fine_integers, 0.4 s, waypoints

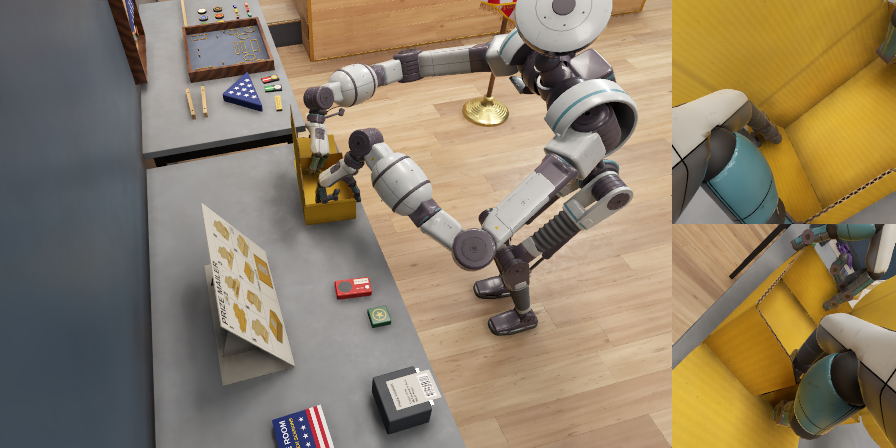R 841 -172 25, 32 3 -95, -3 100 2, 0, tips 18 46 152, 30 63 153, 6 63 153. L 787 59 72, -10 10 -99, -99 2 11, 78, tips 21 10 152, 25 -122 155, 8 -55 93. Base. Camera 966 1317 1303, -9 -68 -72, -99 16 -2
84065,-17158,2488,-434,28097,385,0,1827,4571,15245,3002,6262,15290,566,6342,15339,78662,5934,7182,21833,-22367,-2229,7765,2112,966,15163,2492,-12202,15512,846,-5476,9339,0,0,0

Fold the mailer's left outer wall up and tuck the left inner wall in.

84123,-17283,-25,-503,28286,268,0,2451,6912,14416,2868,5166,14865,629,5677,15043,79074,6951,6702,22241,-22114,-2795,7368,2072,847,15171,1641,-11609,15509,846,-5467,9339,3,0,-2
